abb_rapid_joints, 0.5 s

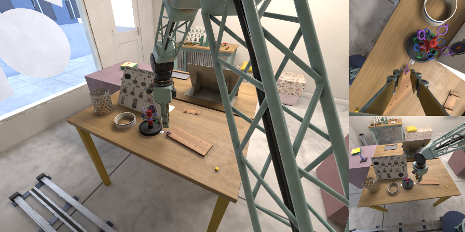R joints -21 34 101 -2 44 -64, 751 271 104, 1 -2 -100, 100 -5 2, 27. Torso joints 56. Base. Camera 67 212 651, 80 1 -59, 2 -100 0
MoveAbsJ [-21.3,34.5,100.7,-2.1,44.5,-64.4], vmax, fine, tool0;
g_MoveTo 27.1;
Set_torso [56.1];
Set_base [0.0,0.0,0.0];

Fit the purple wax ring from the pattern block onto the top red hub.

MoveAbsJ [-20.0,36.2,102.5,-0.3,41.1,-61.6], vmax, fine, tool0;
Set_base [0.1,0.2,0.0];
